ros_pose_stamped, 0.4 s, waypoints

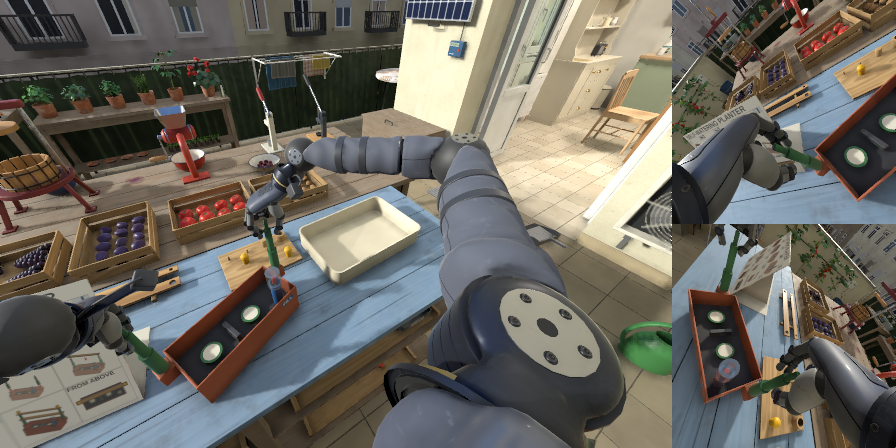R 571 -290 242, -1 0 -100, 62 79 -1, 26, tips 15 26 124, 24 67 125, 6 68 125, -10 40 66, -21 39 59. L 515 45 244, 0 -1 -100, -100 3 0, 26, tips 15 -26 124, 24 -67 125, 6 -67 125, -10 -40 66, -22 -40 59. Base. Head -46 40. Camera 108 -62 681, 53 -55 -65, -72 -69 0
right_pose: {position: {x: 0.5711, y: -0.2896, z: 0.2424}, orientation: {x: -0.327, y: -0.945, z: 0.002, w: 0.002}}
right_gripper: {position: 0.0262}
right_thumb: {thumb_x: 0.0145, thumb_y: 0.0262, thumb_z: 0.1238}
right_index: {index_x: 0.0242, index_y: 0.0674, index_z: 0.1252}
right_middle: {middle_x: 0.0065, middle_y: 0.0675, middle_z: 0.1251}
right_ring: {ring_x: -0.0098, ring_y: 0.0401, ring_z: 0.0662}
right_little: {little_x: -0.0215, little_y: 0.0394, little_z: 0.0594}
left_pose: {position: {x: 0.5155, y: 0.0448, z: 0.2441}, orientation: {x: 0.695, y: -0.719, z: 0.003, w: 0.002}}
left_gripper: {position: 0.0262}
left_thumb: {thumb_x: 0.0145, thumb_y: -0.0260, thumb_z: 0.1242}
left_index: {index_x: 0.0235, index_y: -0.0672, index_z: 0.1253}
left_middle: {middle_x: 0.0059, middle_y: -0.0672, middle_z: 0.1251}
left_ring: {ring_x: -0.0097, ring_y: -0.0402, ring_z: 0.0655}
left_little: {little_x: -0.0216, little_y: -0.0395, little_z: 0.0593}
base: {forward: 0.0000, left: 0.0000, turn_left: 0.000}
head: {pan: -0.803, tilt: 0.706}

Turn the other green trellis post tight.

right_pose: {position: {x: 0.5725, y: -0.2893, z: 0.2420}, orientation: {x: 0.020, y: -1.000, z: -0.001, w: 0.000}}
right_gripper: {position: 0.0169}
right_thumb: {thumb_x: 0.0145, thumb_y: 0.0292, thumb_z: 0.1238}
right_index: {index_x: 0.0242, index_y: 0.0610, index_z: 0.1252}
right_middle: {middle_x: 0.0065, middle_y: 0.0609, middle_z: 0.1252}
right_ring: {ring_x: -0.0098, ring_y: 0.0399, ring_z: 0.0656}
right_little: {little_x: -0.0213, little_y: 0.0395, little_z: 0.0595}
left_pose: {position: {x: 0.5164, y: 0.0442, z: 0.2431}, orientation: {x: 0.890, y: -0.456, z: -0.002, w: 0.001}}
left_gripper: {position: 0.0147}
left_thumb: {thumb_x: 0.0145, thumb_y: -0.0310, thumb_z: 0.1242}
left_index: {index_x: 0.0236, index_y: -0.0606, index_z: 0.1254}
left_middle: {middle_x: 0.0059, middle_y: -0.0605, middle_z: 0.1252}
left_ring: {ring_x: -0.0097, ring_y: -0.0402, ring_z: 0.0656}
left_little: {little_x: -0.0215, little_y: -0.0395, little_z: 0.0594}
